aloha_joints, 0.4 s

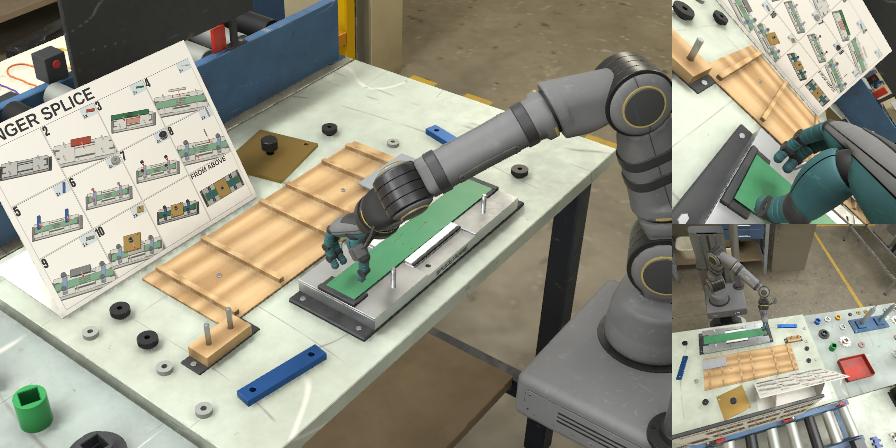R joints -22 12 25 106 -49 53 80, 431 252 74, -1 -7 -100, 99 -15 1, 36, tips 13 15 104, 20 64 105, 5 64 105. Torso joints 427. Base. Camera -285 1113 953, 53 -62 -58, -77 -64 -2
[-0.388, 0.213, 0.441, 1.845, -0.848, 0.926, 1.399, 0.44, 0.013, 0.015, 0.104, 0.020, 0.064, 0.105, 0.005, 0.064, 0.105, 0.427, 0.000, 0.000, 0.000]

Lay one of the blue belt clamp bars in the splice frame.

[-0.670, 0.598, 0.461, 1.394, -0.968, 1.155, 1.598, 0.44, 0.013, 0.015, 0.104, 0.020, 0.064, 0.105, 0.005, 0.064, 0.105, 0.427, 0.000, 0.000, 0.000]
